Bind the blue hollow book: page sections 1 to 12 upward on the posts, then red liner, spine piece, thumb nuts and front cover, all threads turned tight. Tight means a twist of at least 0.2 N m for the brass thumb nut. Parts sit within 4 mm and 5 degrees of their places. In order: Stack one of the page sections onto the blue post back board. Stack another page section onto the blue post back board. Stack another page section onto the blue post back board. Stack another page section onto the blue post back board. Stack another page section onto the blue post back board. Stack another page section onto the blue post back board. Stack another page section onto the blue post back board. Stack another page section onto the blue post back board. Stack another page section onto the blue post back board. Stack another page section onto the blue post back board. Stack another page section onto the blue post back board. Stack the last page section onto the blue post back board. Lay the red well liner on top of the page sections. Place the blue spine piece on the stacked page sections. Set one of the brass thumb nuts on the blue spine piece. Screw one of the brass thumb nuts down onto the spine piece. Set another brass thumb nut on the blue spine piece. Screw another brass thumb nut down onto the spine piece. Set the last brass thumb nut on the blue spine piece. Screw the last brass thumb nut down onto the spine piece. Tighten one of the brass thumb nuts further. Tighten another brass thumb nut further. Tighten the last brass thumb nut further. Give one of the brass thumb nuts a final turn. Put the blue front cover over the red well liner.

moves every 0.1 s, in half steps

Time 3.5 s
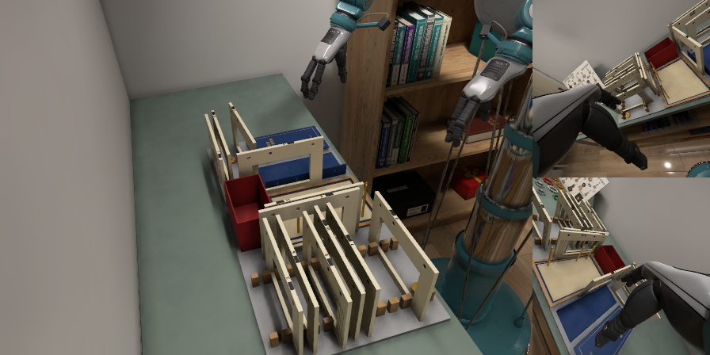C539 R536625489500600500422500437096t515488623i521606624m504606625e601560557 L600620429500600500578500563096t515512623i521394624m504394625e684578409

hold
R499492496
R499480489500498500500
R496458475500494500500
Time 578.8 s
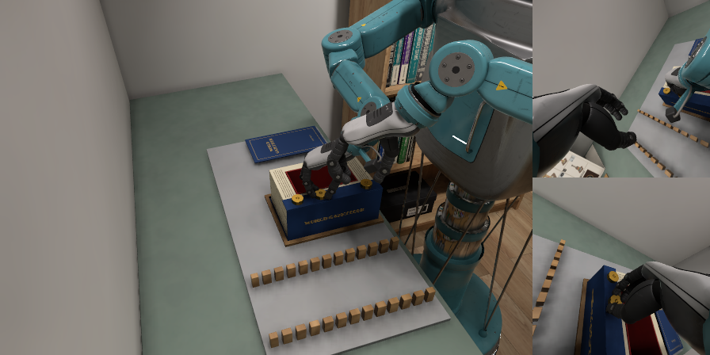C539 R528657426499600500404499529016t520530624i525561625m505560625e545606491 L539611384500600500599500484035t516478624i524428626m507428625e623574340

R498502499501462498500t500499500i500502500m500502500
R498502499501434498500t500499500i500502500m500502500e469486555
R498502499500410500500t500498500i500503500m500502500
R500502500500398500500t498494500i500508500m500507500
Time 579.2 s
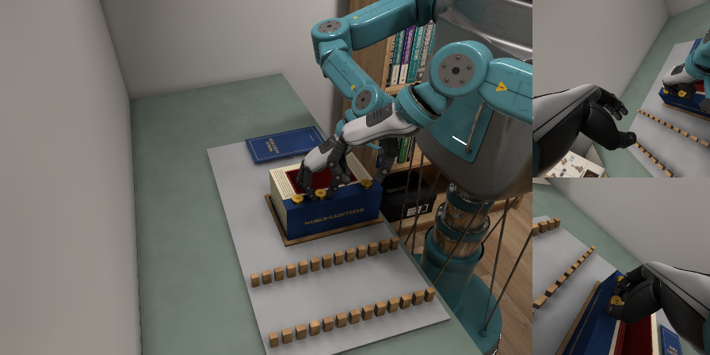C539 R527657426499600500403499477021t521528624i525564625m505563625e540603501 L539611384500600500599500484035t516478624i524428626m507428625e623574340

R499502502501396498500t495491500i500511500m501509500e471480587
R499502502501398498500t494491500i499511500
R499502502498402499500t494493500i499508500
R500502500498420499500t498499500i499505500
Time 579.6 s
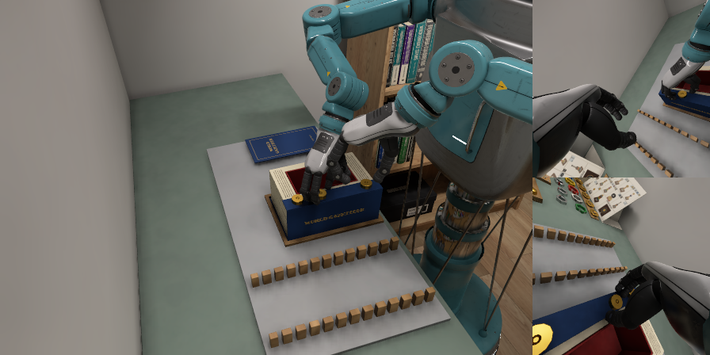C539 R528657426499600500442500419040t515519624i524576625m506572625e535600517 L539611384500600500599500484035t516478624i524428626m507428625e623574340

R498500499498444499500t499505500i499500500m500498500e495484524
R498500499499470498500t500511500i500491500m500493500
R498500499501488498500t500512500i500489500m500489500
R500500500500498500500t500511500i500489500m500489500
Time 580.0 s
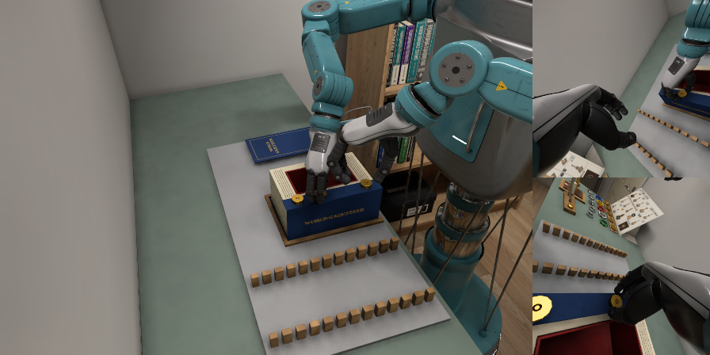C539 R527657426500600500459500409023t515528624i524567625m506563625e535597521 L539611384500600500599500484035t516478624i524428626m507428625e623574340

R500500500500502500500t501500500i500489500m500496500
R500502500500504500500t501505498i500498499
R500502500500504500500t501507498m500498498
Rt501512497i499499499m500495498
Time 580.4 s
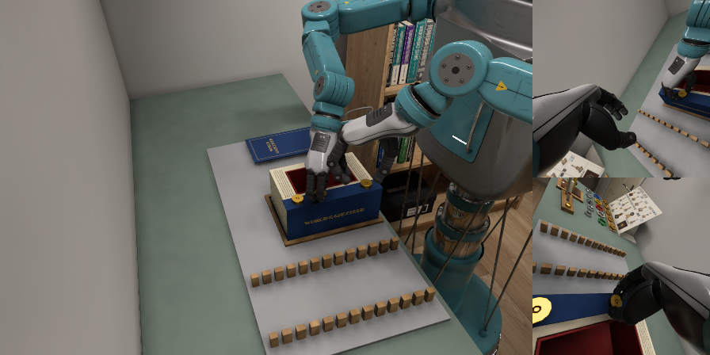C539 R527657426500600500457500410020t515529624i524565625m506562625e535598521 L539611384500600500599500484035t516478624i524428626m507428625e623574340

Ri499497500
Rt501511497i499495499m500494498
Rt502512497m499493498
R500502500500506500500t502513497i499495499
R500502500500536500500t502514497
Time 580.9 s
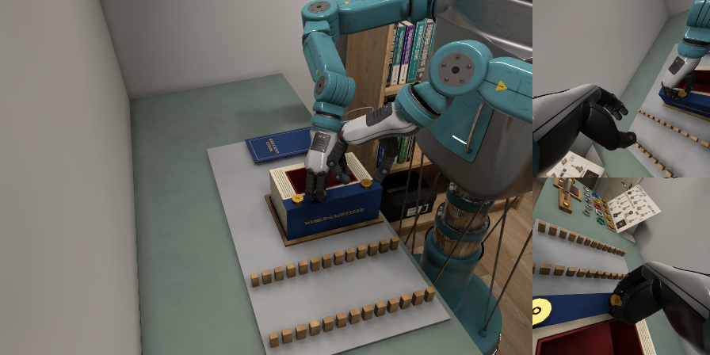C539 R527657426500600500453500412017t514530624i523564625m506561625e535598521 L539611384500600500599500484035t516478624i524428626m507428625e623574340

R501502498500560500500t502515496i499494498m500493497
R501502498500548500500m500492497
Rt505516495i499494498m500491496
Rt507517495i499494498
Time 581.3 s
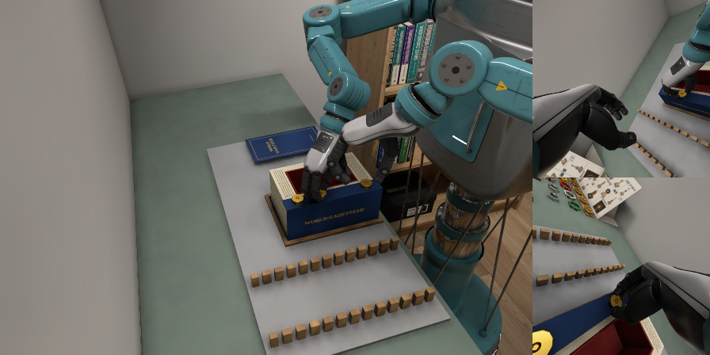C539 R527657426500600500432500427016t511531624i523563625m506562625e535600517 L539611384500600500599500484035t516478624i524428626m507428625e623574340

Rt507518494m499490495
R501502498500506500500t508519494i499493498m499489495
R501502498500528500500t508520493
R500502500500548500500e506504468
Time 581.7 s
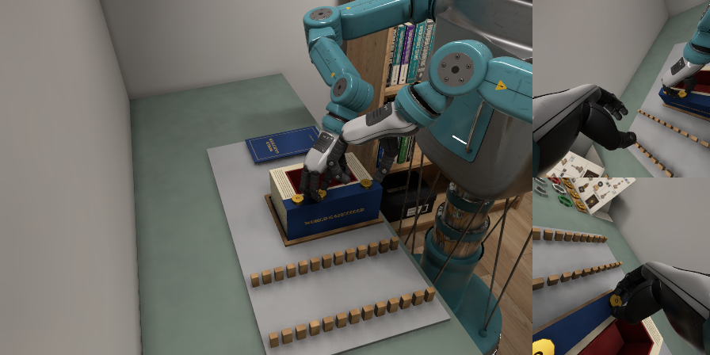C539 R527657426500600500423500436015t510532624i524563625m506561625e536600515 L539611384500600500599500484035t516478624i524428626m507428625e623574340

R501500498499538502500t509522492i498491497m500489495
R501500496499516502500
Rt512523492i498490497m500489495
hold
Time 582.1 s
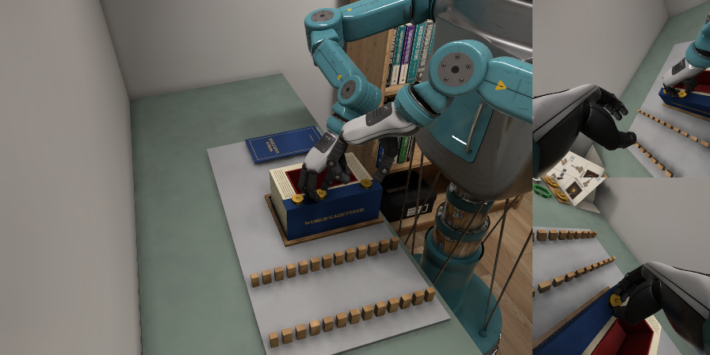C539 R527657426499600500416499446014t509532623i524563625m506560625e536601512 L539611384500600500599500484035t516478624i524428626m507428625e623574340

R501500496500506500500t513525491i498488496m500488494
R501500496500528500500
R501500496500548500500t514527490i497487496m499487494
R501500496500538500500t515528489m499486494
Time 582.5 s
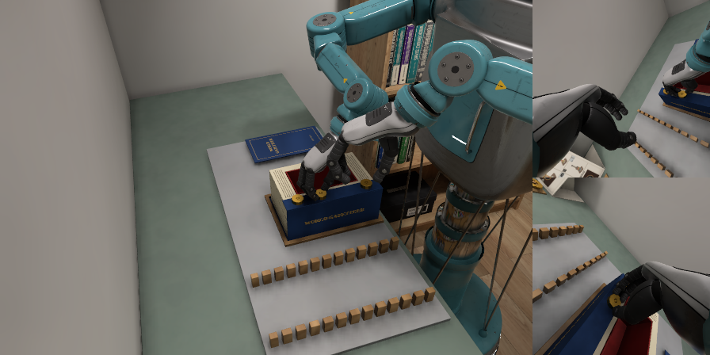C539 R527657427499600500406500465012t509533623i525562625m506557624e537602508 L539611384500600500599500484035t516478624i524428626m507428625e623574340

Rt516529488i496486495m499488494
R504500493498504499500
R504500493t516530486i497485494
hold
Rt513524491i498488496m499491496
Rt505508498i499496499m500497499
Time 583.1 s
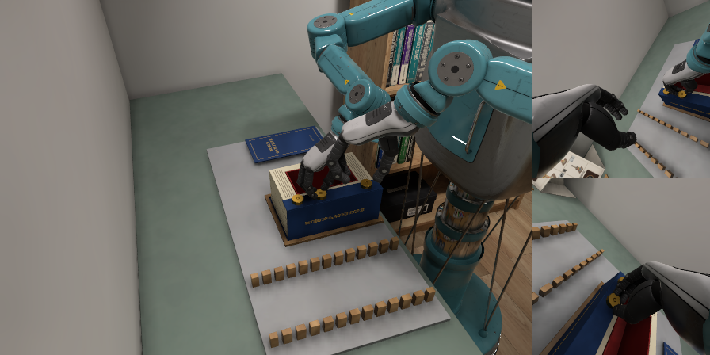C539 R527657427499600500405499468010t509534623i524562625m506557623e538602507 L539611384500600500599500484035t516478624i524428626m507428625e623574340

Rt500499500i500501500m500501500
Rt500498500i500501500m501502500
Rt501498500i500502500m500502500
Rt502498500i500503500m500502500
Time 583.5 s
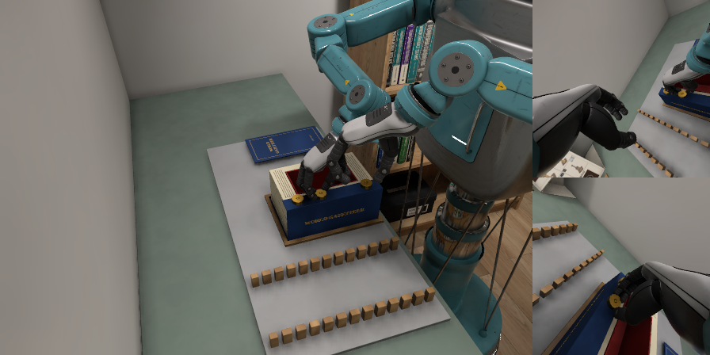C539 R527657427499600500405499468016t507531623i523564625m506559624e538602507 L539611384500600500599500484035t516478624i524428626m507428625e623574340

Rt504494500i500506500m500507500
Rt507490500i500511500m500512500
Rt508490501m500513501
Rt504496501m500507501
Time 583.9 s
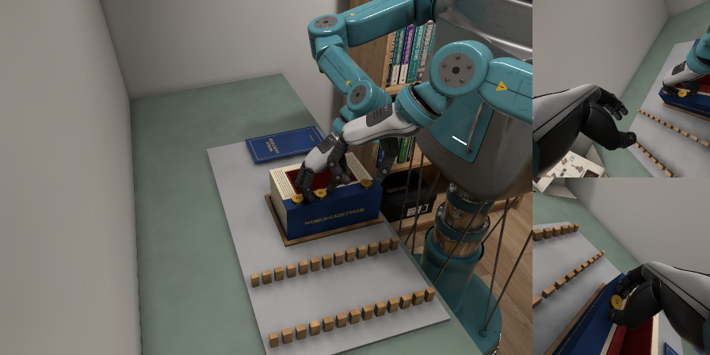C539 R528657426500600500405500468035t513522623i523574625m506571624e538602506 L539611384500600500599500484035t516478624i524428626m507428625e623574340

Rm500501501
Rm500501500
R498496499t501509499i500497500m500497499
R498484499t501518496i500492499m500494498
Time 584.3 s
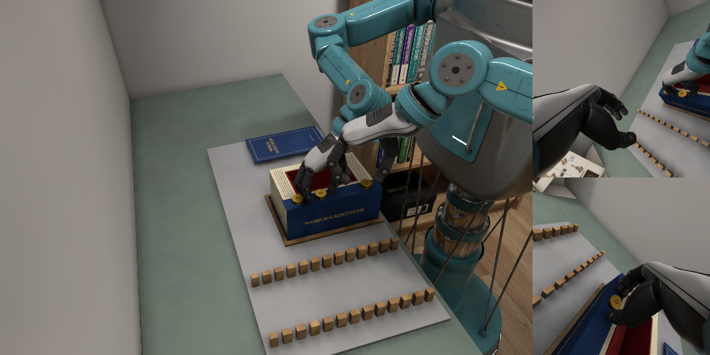C539 R527656426500600500405500468033t515525624i523574625m506572624e538602506 L539611384500600500599500484035t516478624i524428626m507428625e623574340

R500474500t502524493i499489498m500489497
R502476501500494500500t499494501i500499501m500502501
R504486501500488500500
R508494502500478500500t499483504
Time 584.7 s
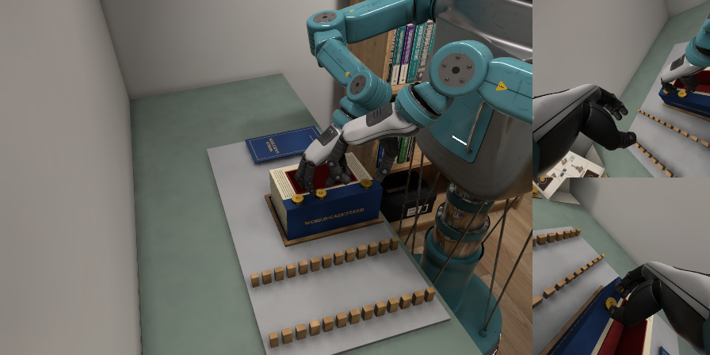C539 R528652426500600500407499463030t515526624i523571626m506571625e537600508 L539611384500600500599500484035t516478624i524428626m507428625e623574340

R511498503500468500500e492488527
R513500504500462500500
R513500504500462500500
R511500503500462500500
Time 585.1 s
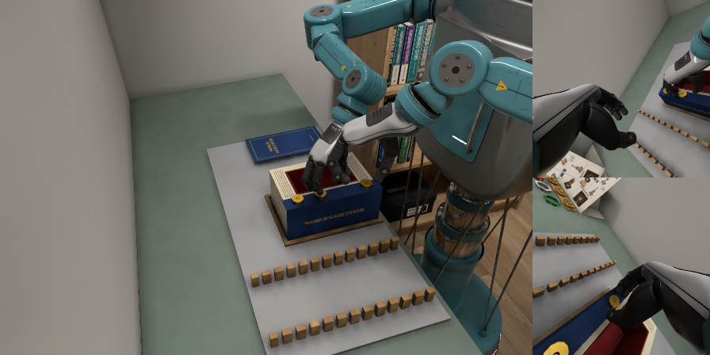C539 R531652427499600500421499439035t515522624i523571626m506572625e536598514 L539611384500600500599500484035t516478624i524428626m507428625e623574340

R511500503500462500500
R511500503501462498500
R511500503501464498500
R511500503500464500500
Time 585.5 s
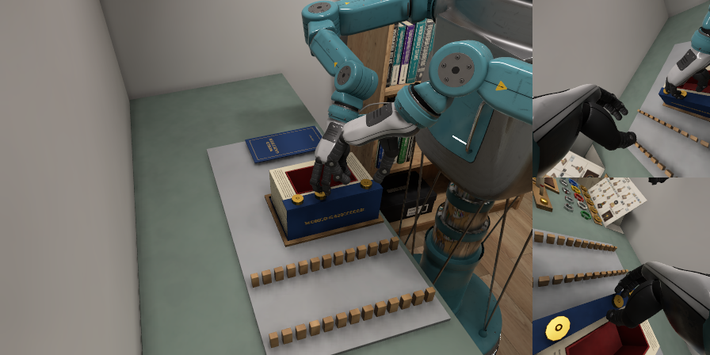C539 R533652428500600500440500420035t515522624i523571626m506572625e535598519 L539611384500600500599500484035t516478624i524428626m507428625e623574340

R513500504500462500500e495490522
R513500504500462500500e496488520
R511500503500464500500e497490516
R511500503499464498500e498490512
